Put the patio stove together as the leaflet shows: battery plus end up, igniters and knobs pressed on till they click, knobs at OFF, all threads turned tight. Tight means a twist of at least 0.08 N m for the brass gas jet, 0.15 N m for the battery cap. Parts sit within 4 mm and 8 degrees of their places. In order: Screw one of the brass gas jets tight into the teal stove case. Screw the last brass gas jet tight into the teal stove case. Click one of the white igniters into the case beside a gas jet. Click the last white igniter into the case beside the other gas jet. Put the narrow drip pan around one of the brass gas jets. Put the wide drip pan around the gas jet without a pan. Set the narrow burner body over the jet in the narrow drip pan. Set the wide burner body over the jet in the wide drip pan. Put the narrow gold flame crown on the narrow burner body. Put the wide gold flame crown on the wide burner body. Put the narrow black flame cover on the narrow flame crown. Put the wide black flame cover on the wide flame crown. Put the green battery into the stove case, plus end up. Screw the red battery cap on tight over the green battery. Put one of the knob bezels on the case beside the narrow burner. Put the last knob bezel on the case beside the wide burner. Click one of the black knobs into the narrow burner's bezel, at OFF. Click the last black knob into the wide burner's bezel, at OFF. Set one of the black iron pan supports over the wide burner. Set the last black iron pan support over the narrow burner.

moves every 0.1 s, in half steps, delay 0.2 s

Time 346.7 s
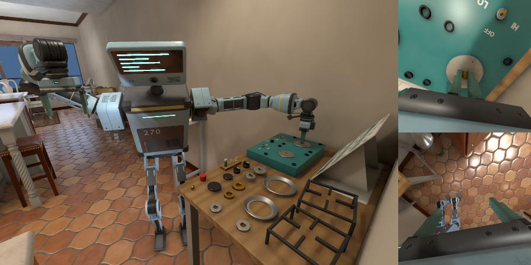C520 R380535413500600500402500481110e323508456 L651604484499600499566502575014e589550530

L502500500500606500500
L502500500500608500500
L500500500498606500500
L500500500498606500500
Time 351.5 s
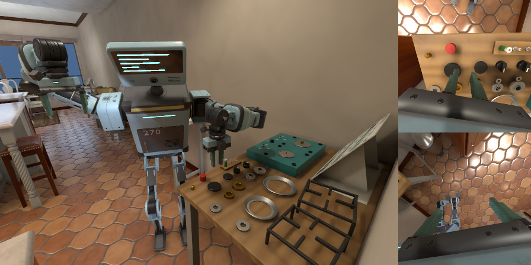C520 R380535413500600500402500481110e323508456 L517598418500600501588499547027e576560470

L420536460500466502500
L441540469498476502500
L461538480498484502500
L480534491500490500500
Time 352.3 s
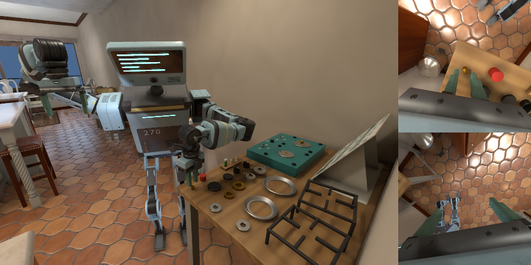C520 R380535413500600500402500481110e323508456 L493611406500600501566500575027e556568450

hold
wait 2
Re496490502 L502514500e502498506
L502528500
L502530500
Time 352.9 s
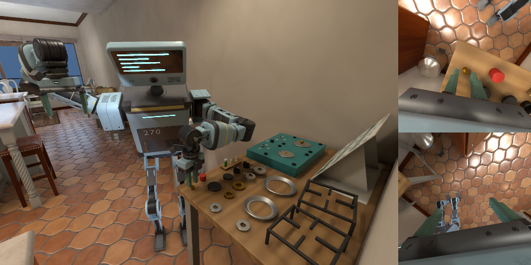C520 R380535413500600500402500481110e323508456 L493612406499600501566500575027e556568450

L502526502
L500510500
hold
hold
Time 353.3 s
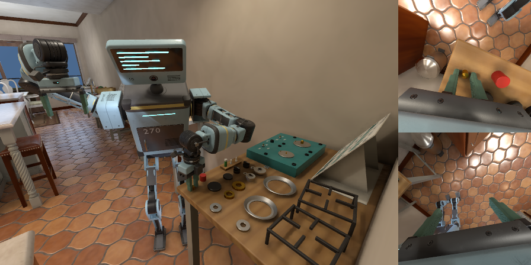C520 R380535413500600500402500481110e323507456 L494617406499600501566500575027e556570452

L500500500500500500473
hold
hold
hold
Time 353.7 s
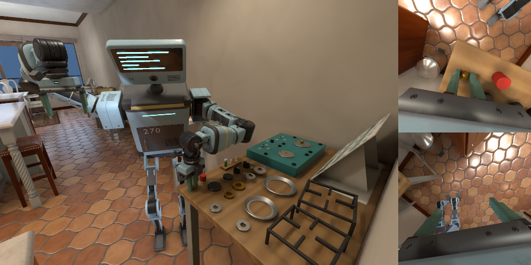C520 R380535413500600500402500481110e323507456 L494618406499600501566500575015e556570452

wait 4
L504480500500496500500
L512460505500492500500
L531450514500484500500
L557450523500474500500
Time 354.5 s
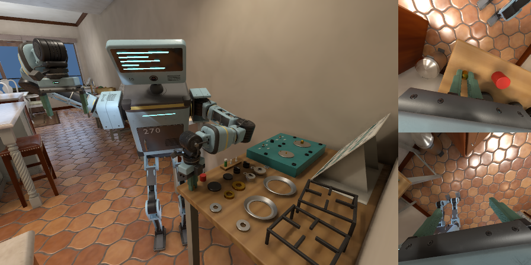C520 R380535413500600500402500481110e323507456 L494616406499600501565500576014e556570452

L580452532500464500500
L596462541500458500500e569476568
L604470545500452500500
L606476545500446500500
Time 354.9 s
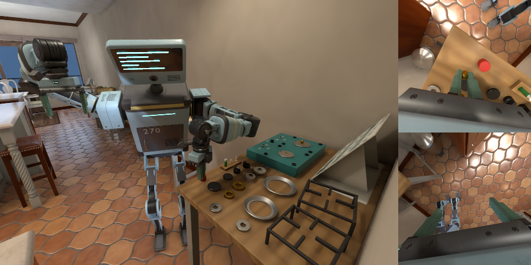C520 R380535413500600500402500481110e323507456 L506605411499600500549500587014e565565459

L608484545502442500500
L608486545502440500500
L608490545500440500500
L610492546500438500500e537480598
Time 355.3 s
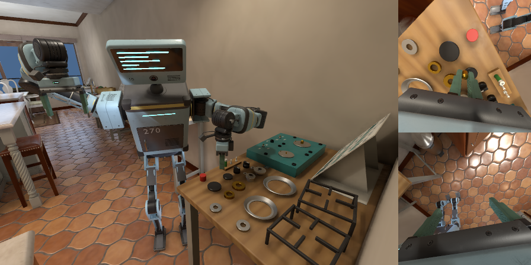C520 R380535413500600500402500481110e323507456 L529600420499600500511500599014e579562477

L610492546500436500500
L608494545500436500500
L608498545500436500500
L610496546500438498500
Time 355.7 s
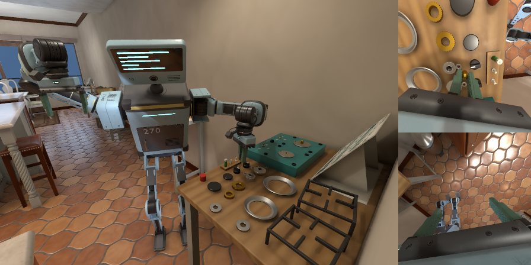C520 R380535413500600500402500481110e323507456 L553598430499600499464500593014e588558498

L608498545500440500500
L608498545500442500500
L608500545500446500500
L604502545500452500500
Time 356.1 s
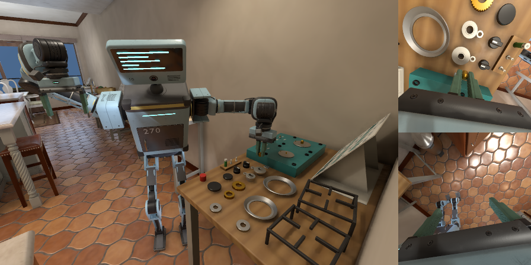C520 R380535413500600500402500481110e323507456 L577598439498600499425500566014e590555516

L594502541500460500500
L582502536502468498500
L569504529502476498500
L555506523500482500500
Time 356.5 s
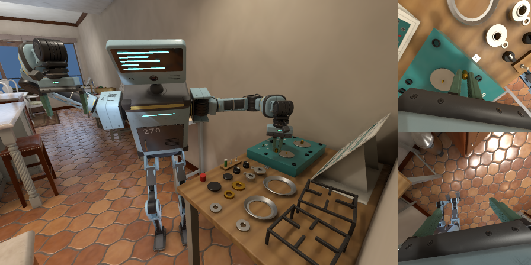C520 R380535413500600500402500481110e323507456 L599598449498600498406499535014e590552526

L539508516500488500500
L525508511500492498500
L514506505
hold
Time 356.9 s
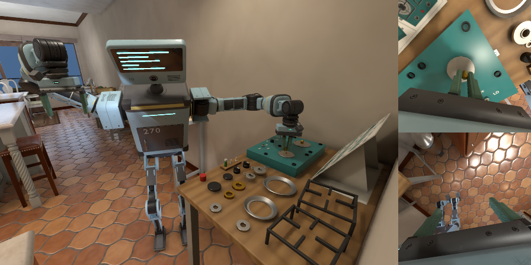C520 R380535413500600500402500481110e323507456 L612599454498600499402498521014e589552528

L498502500
L498502500
hold
hold
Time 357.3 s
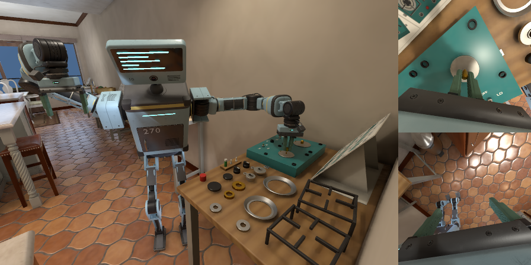C520 R380535413500600500402500481110e323507456 L614600454499600499402499519014e589552528

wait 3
L500502500
L500504500500500502500
L500508500
L500510500
L500510500
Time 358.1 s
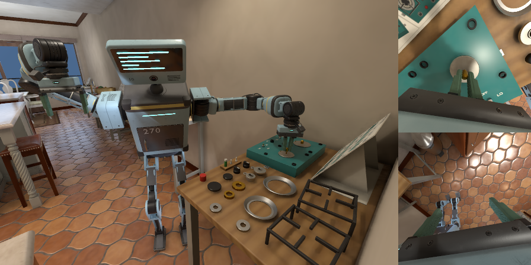C520 R380535413500600500402500481110e323507456 L614600454499600499402499519014e589552528

L500508500
L500506500
hold
hold
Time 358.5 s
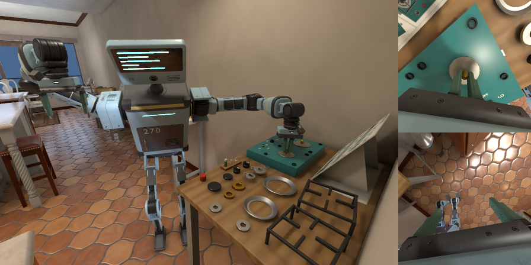C520 R380535413500600500402500481110e323507456 L613603454498600499402498519014e589552528

L500502500
L500504500500508500500
L500504500500546500500
L500504500500588500500
L500504500500608500500
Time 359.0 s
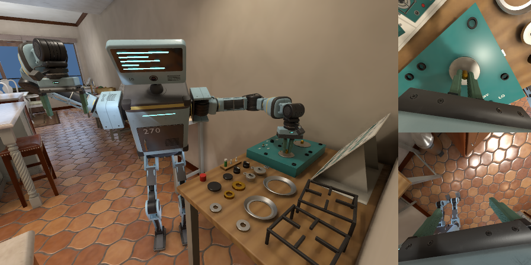C520 R380535413500600500402500481110e323507456 L614603454498600499402499521013e589552528

L500504500500610500500
L498504500500610500500
L498504500500612502500
L498504502500612502500
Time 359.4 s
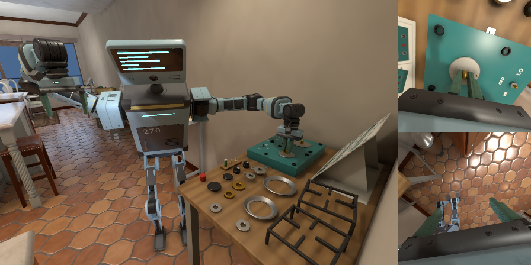C520 R380535413500600500402500481110e323507456 L614603454498600499441500581013e589552528

L498504502500612500500
L498504502500612500500
L498504502500612500500
L498504502500610502500
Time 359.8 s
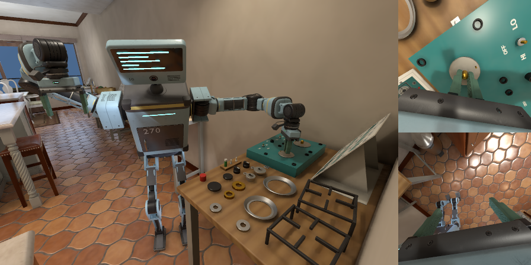C520 R380535413500600500402500481110e323507456 L614603454498600499520501598013e589552527

L498504502502610502500
L498504502500612500500
L498504502500612500500
L498504504500612500500
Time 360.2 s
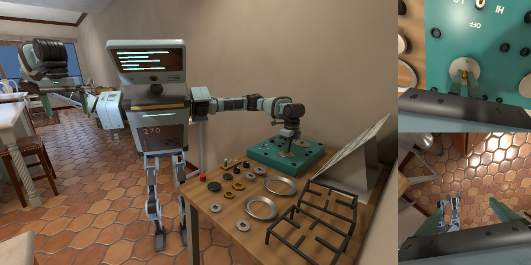C520 R380535413500600500402500481110e323507456 L614603454498600500586502551013e589552527

L500504504502610500500
L500504504502610500500
L500504502500612500500
L500504502500612500500
